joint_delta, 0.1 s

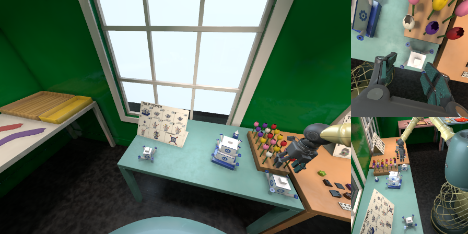R joints 146 48 8 115 -66 -47 34, 628 -437 205, 1 2 -100, -4 -100 -2, 70. Torso joints 652. Base. Camera 133 22 793, 76 21 -61, 27 -96 0

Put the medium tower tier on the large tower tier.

R482521472493466521482500 B500500500
